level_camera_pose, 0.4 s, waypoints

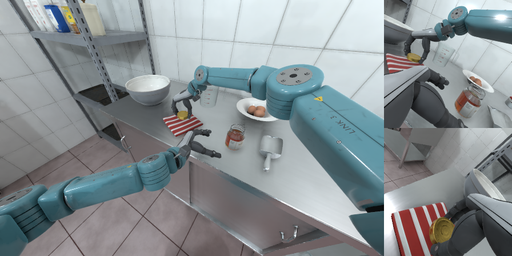R -49 361 519, 0 100 0, -89 0 45, 52, tips 16 8 124, 20 76 126, 4 75 125. L 71 339 309, 92 34 20, 21 0 -98, 93, tips 15 7 124, 21 -101 126, 4 -101 126. Camera 1320, 0 66 75, 100 0 0
R488590380500600500411500545052t500500500i500500500m500500500 L518585327592534520521500402093t500500500i500500500m500500500

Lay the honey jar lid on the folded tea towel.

R488598380500600500411500545037t500516499i500490498m501494498 L518585327592534519520500402093
